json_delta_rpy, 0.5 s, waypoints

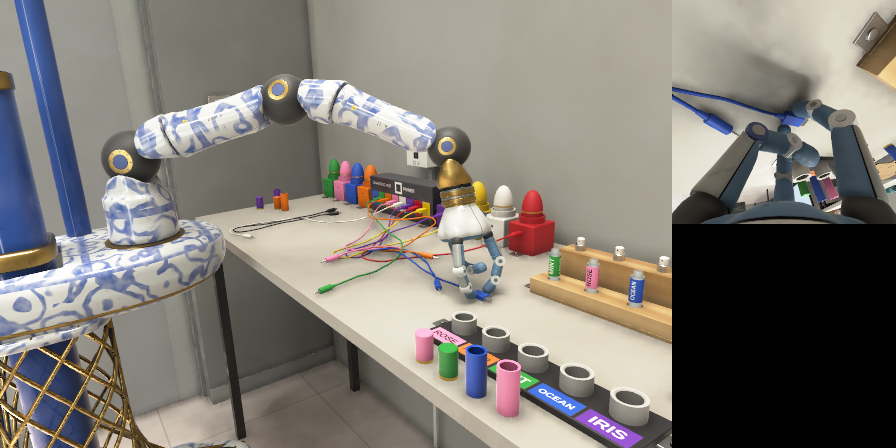R 523 -485 13, -2 -27 -96, -8 -96 27, 30, tips 0 28 102, 18 10 146, -18 10 146. Base. Camera -63 -1060 360, 47 85 -26, 86 -50 -7

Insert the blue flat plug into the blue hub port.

{"arm": {"position": {"x": 0.0, "y": 0.1, "z": -0.1}, "grip": 0.07, "thumb": {"thumb_x": 0.0, "thumb_y": 0.0, "thumb_z": 0.2}, "index": {"index_x": -6.5, "index_y": -3.8, "index_z": 0.4}, "middle": {"middle_x": 6.5, "middle_y": -3.5, "middle_z": 0.4}}, "base": {"forward": 0.1, "left": 0.0, "turn_left": 0.0}}
